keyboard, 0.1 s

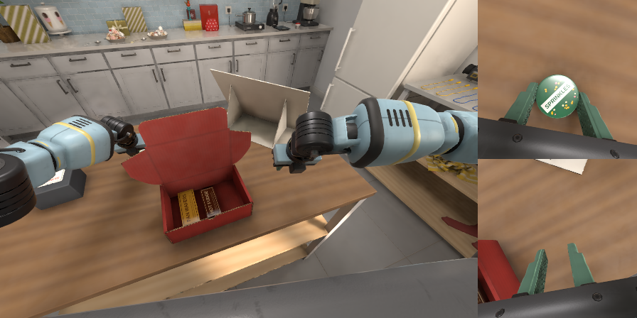R 144 409 363, -2 91 41, 100 0 5, 30. L -414 515 538, -16 88 44, 95 0 33, 55. Base. Head -7 46. Camera 533, 0 72 69, 100 0 0

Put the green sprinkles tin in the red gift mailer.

L> r15 x4
